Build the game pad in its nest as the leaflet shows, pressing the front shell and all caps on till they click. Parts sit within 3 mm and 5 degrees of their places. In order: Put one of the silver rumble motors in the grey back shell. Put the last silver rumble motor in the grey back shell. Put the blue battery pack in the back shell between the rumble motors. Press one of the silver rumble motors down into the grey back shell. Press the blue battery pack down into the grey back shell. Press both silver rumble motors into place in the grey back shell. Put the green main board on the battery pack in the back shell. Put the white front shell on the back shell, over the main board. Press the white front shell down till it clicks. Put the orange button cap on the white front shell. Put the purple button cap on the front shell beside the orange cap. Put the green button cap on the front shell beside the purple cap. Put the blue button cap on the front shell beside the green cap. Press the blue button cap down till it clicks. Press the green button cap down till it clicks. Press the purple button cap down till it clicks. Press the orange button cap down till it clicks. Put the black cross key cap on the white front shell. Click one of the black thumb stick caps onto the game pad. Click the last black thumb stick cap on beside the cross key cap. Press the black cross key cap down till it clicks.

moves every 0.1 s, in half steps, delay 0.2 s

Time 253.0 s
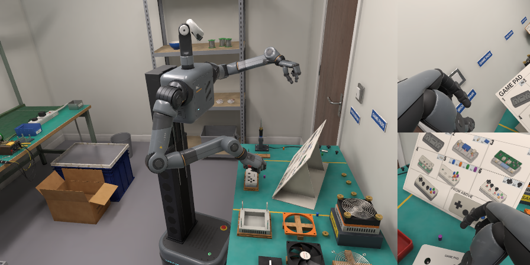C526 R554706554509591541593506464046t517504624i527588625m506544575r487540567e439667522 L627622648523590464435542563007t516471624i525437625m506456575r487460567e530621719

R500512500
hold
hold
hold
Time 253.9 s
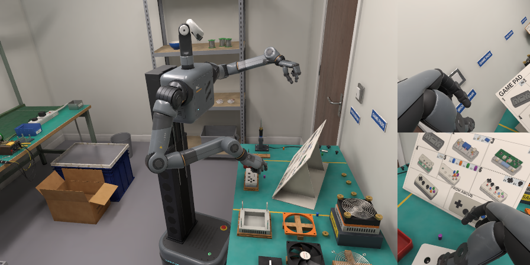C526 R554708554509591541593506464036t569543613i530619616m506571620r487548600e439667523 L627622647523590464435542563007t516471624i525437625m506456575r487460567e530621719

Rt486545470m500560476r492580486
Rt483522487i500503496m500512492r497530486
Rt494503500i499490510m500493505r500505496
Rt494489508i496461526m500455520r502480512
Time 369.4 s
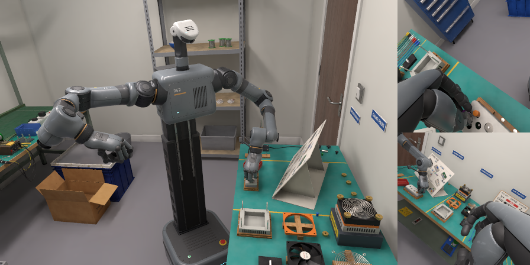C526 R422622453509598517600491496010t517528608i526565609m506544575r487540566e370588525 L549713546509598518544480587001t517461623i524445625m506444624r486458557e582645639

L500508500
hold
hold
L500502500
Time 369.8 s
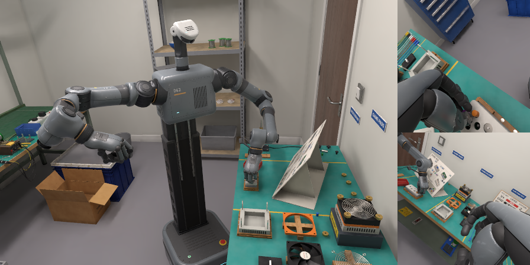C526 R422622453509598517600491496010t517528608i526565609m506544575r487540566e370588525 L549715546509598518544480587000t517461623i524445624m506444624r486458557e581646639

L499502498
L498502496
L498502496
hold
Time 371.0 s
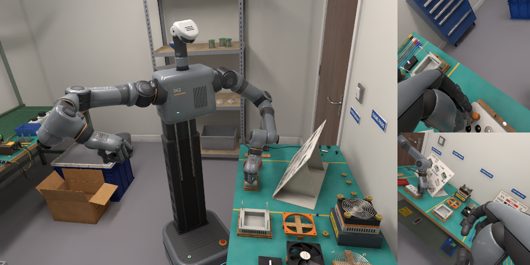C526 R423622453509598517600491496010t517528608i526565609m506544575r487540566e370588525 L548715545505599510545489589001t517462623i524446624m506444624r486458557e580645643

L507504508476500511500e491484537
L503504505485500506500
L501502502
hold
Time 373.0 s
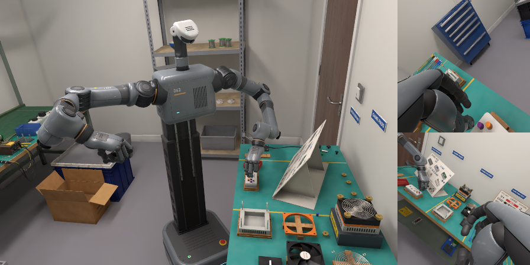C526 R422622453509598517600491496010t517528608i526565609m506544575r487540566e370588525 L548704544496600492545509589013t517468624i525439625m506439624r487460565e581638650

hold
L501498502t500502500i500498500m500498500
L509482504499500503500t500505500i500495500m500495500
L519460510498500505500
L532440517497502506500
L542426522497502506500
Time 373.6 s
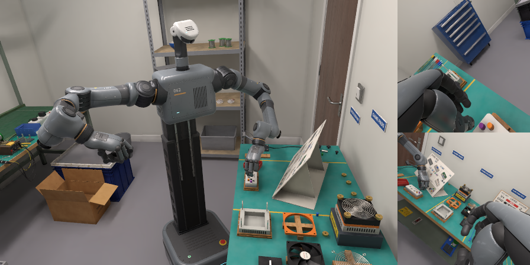C526 R422622453509598517600491496010t517528608i526565609m506544575r487540566e370588525 L550701544495600492545510589018t517470624i525436625m506436624r487460567e581635652

L550414525495502507500
L557412525495502507500
L563412527494500506500e477476540
L567414527493498504500e471490539
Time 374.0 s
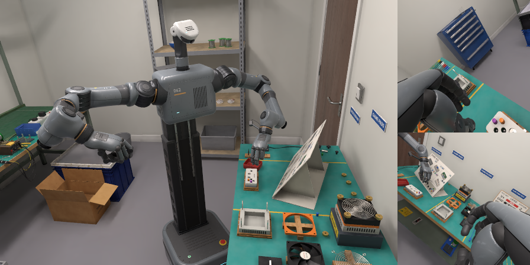C526 R423622453509598517600491496010t517528608i526565609m506544575r487540566e370588525 L558685548490599488546515588022t516472624i525434625m506434625r487460567e581625660

L572418527492496502500
L576424526491496500500
L583430527492494498500
L588436527490492494500
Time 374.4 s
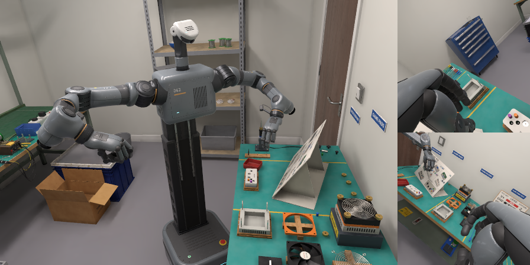C526 R422622453509598517600491496010t517528608i526565609m506544575r487540566e370588525 L573667554487598482544521587022t516472624i525434625m506434625r487460567e575623667

L591442525489490492500
L594450526490488490500
L597458527489486488500
L598464528488484486500
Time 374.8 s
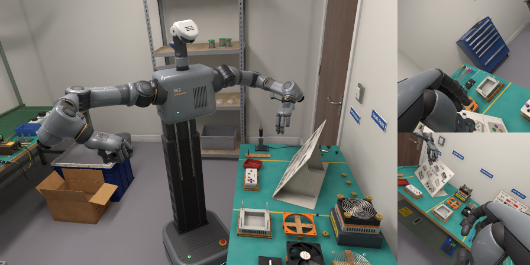C526 R422622453509598517600491496010t517528608i526565609m506544575r487540566e370588525 L594652559494596473539527588022t516472624i525434625m506434625r487460567e572623670

L597468535490480485500
L595470544491478487500
L591472553492476490500
L586474560494474494500
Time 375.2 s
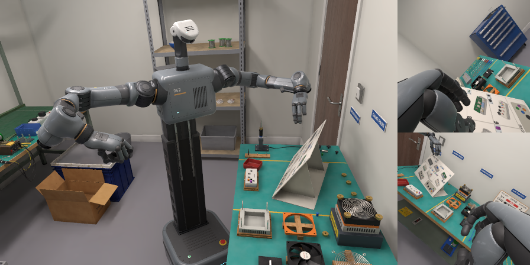C526 R423622453509598517600491496010t517528608i526565609m506544575r487540566e370588525 L613645565506594466531531590022t516472624i525434625m506434625r487460567e570625671

L581478567495470496500e482504512
L577480574496468497500e480504513
L572482581496468500500
L565484585496468502500
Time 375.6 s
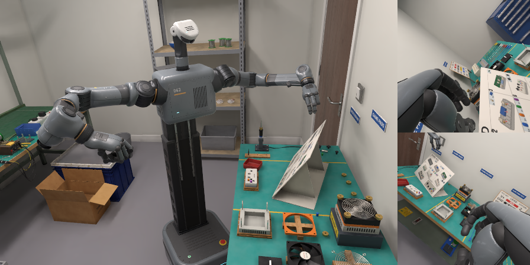C526 R423622453509598517600491496010t517528608i526565609m506544575r487540566e370587525 L631639578517592463514534593022t516472624i525434625m506434625r487460567e567626674

L561488590497466504500
L557492592497464506500
L554506589497464506500
L549524580499464507500
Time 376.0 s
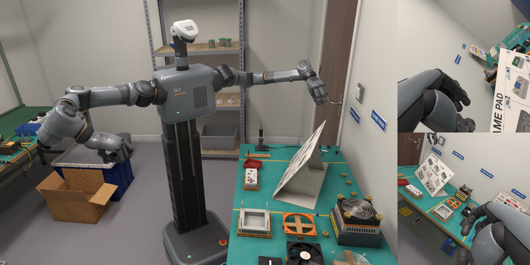C526 R422622453509598517600491496010t517528608i526565609m506544575r487540566e370587525 L647636600523591466487538592022t516472624i525434625m506434625r487460567e562624677

L545550569500464509500
L541574557503466510500
L534592541506470511500
L526600527506474511500e496522493
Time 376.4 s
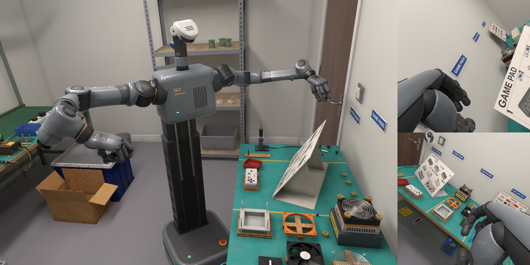C526 R422622453509598517600491496010t517528608i526565609m506544575r487540566e370588525 L657646615525593472461536585022t516472624i525434625m506434625r487460567e558625679

L518606515506478511500e499528489
L513608507507480512500
L508608498507484512500
L508608493508486510500
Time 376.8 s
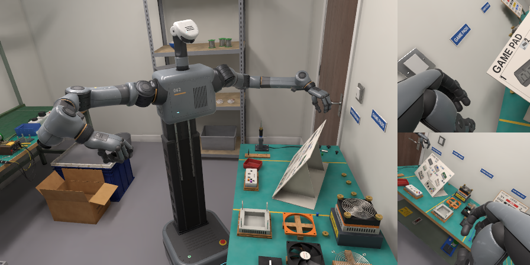C526 R423622453509598517600491496010t517528608i526565609m506544575r487540566e370588525 L662668619521596481444528578022t516472624i525434625m506434625r487460567e558630677

L506610490508488510500
L502610487509488511500
L500608484509490511500
L499604482508492510500e517538461
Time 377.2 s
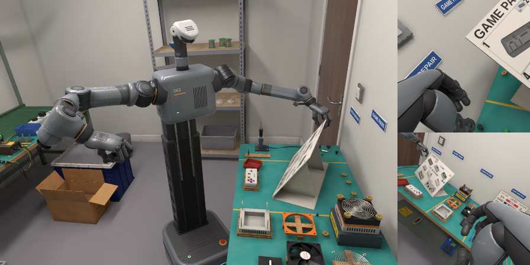C526 R422622453509598517600491496010t517528608i526565609m506544575r487540566e370588525 L663689618515598487436520574022t516472624i525434625m506434625r487460567e562635672

L500592484505494509500
L498576485504494507500
L499558489503496505500
L498542492505498504500
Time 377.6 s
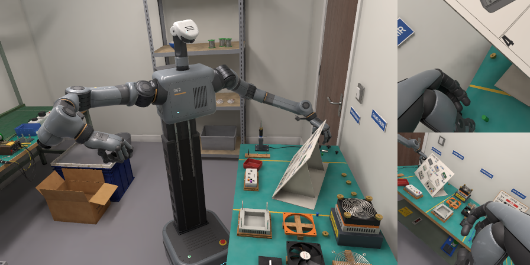C526 R423622453509598517600491496010t517528608i526565609m506544575r487540566e370587525 L663712615508599492430511570022t517472624i525434625m506434625r487460567e565643664

L500522496
L501506497500498500500
hold
L498498501500500500500
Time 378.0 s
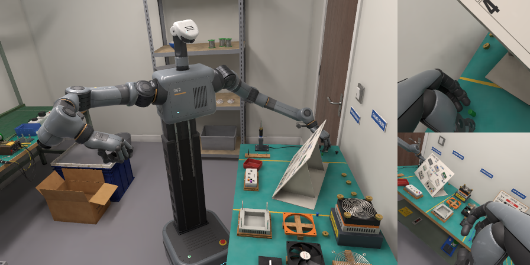C526 R423622453509598517600491496010t517528608i526565609m506544575r487540566e370587525 L663718614506600494429508570022t517472624i525434625m506434625r487460567e567645661

L500500500
L506512494
L512522489
L512528489
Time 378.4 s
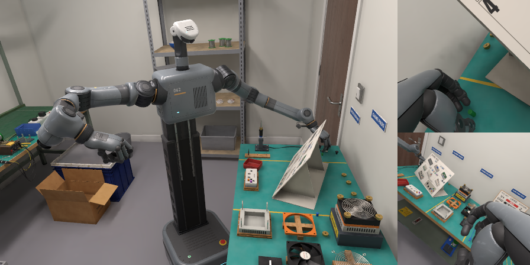C526 R422622453509598517600491496010t517528608i526565609m506544575r487540566e370587525 L663718614506600494429509570022t516472624i525434625m506434625r487460567e567645660

L508526493
L503522496
L499516498
hold
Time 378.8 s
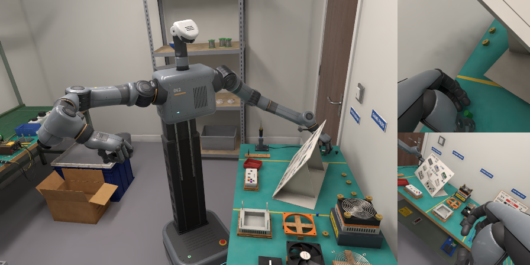C526 R423622453509598517600491496010t517528608i526565609m506544575r487540566e370587525 L665724611506600494429509569023t516473624i525434625m506434625r487460567e569648655

L498512501
Lt501501500
hold
L498510501t501496500i500503500m500503500
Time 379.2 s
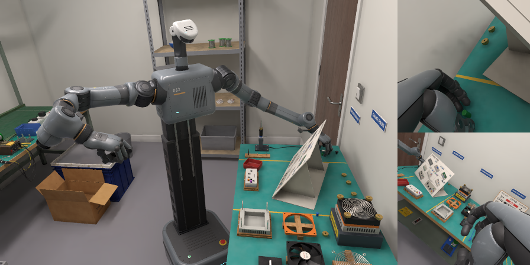C526 R422623453510598517600491496010t517528608i526565609m506544575r487540566e370587525 L665724612506600494429509569022t516472624i525434625m506434625r487460567e569648655

L496504502t501495500i500505500m500505500
L496496505m500505500
Lt500495500i500505500m500505500
Lt500496500i500505500m500505500
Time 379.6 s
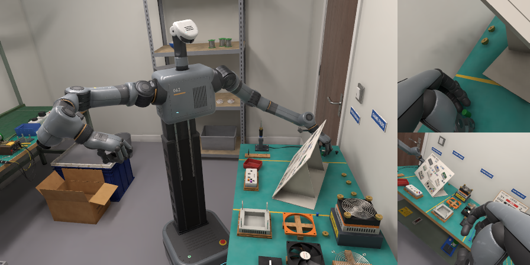C526 R422623453509598517600491496010t517528608i526565609m506544575r487540566e370588525 L665724612506600494429508570016t517469624i525437625m506437625r487460567e568648656

Lt500496500i500505500m500505500
Lt500496500i499506500m500505500
Lt500496500i499506500m500505500
Lt500500499i500504500m500503500
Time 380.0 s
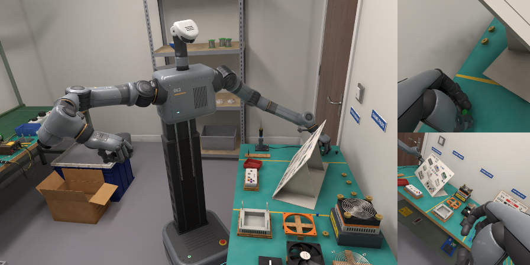C526 R422622453509598517600491496010t517528608i526565609m506544575r487540566e370587525 L665724612506600494429509570005t517464624i524443625m506444625r487460567e568648656

L500500500t501496499i500502499m500501499r500500499
Lt501491497i500503498m500503498r500500497
Lt501488496m500503497
Li500504498m500504498r500500497
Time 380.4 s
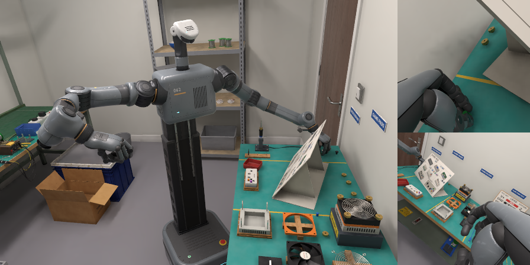C526 R423622453509598517600491496010t517528608i526565609m506544575r487540566e370587525 L665724612506600494429509570003t517465624i524445625m506445625r487460566e568648656

Lt501490497i500506498m500505498r500500497
L500496500r500500497
L500480500r500500497
L500462500r500500497
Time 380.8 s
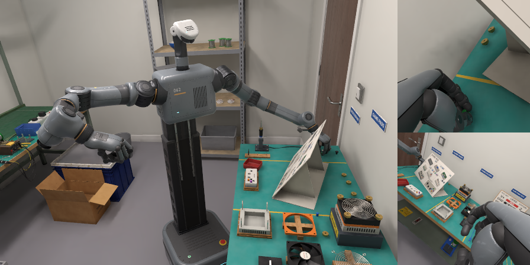C526 R423622453509598517600491496010t517528608i526565609m506544575r487540566e370587525 L664723612506600494429509569001t517462623i524445625m506445625r487460562e568648657

L501458502
L501464502r500499498
L500480500
hold
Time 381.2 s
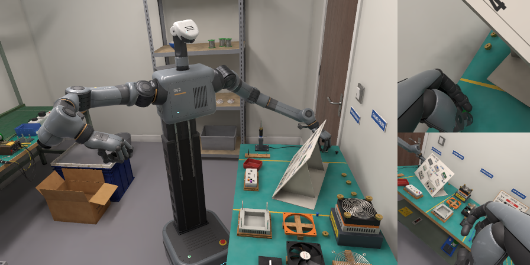C526 R422622453509598517600491496010t517528608i526565609m506544575r487540566e370587525 L664717612506600494429509570001t517462623i524445625m506445625r487460559e568643661

Lr500499499
hold
L500496500
L497478499500502500500
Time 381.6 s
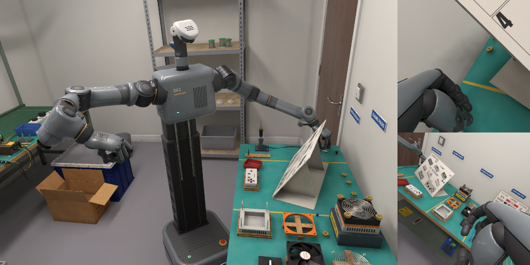C526 R423622453509598517600491496010t517528608i526565609m506544575r487540566e370587525 L665715612506600494429509570001t517462623i524445625m506445625r487458557e568642662

L496456500500506500500e497482520
L491430500500510500500e495472528
L486412499500514500500e496458534
L476400497500520500500
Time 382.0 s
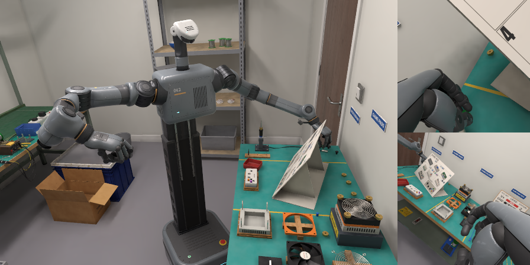C526 R423623453509598517600491496010t517528608i526565609m506544575r487540566e370588525 L664709612506600494431509572001t517462623i524445625m506445625r487458557e568639665

L465402499498528501500
L455416502498532501500
L447434504500536500500
L441458505501538502500
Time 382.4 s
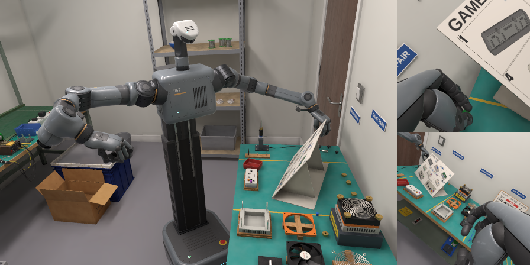C526 R422622453509598517600491496010t517528608i526565609m506544575r487540566e370588525 L658688611505600493444509582001t517462623i524445625m506445625r487458557e565629673

L438480504499538503500
L436498503498538501500
L435510502498538501500
L434514495499538503500e481512506
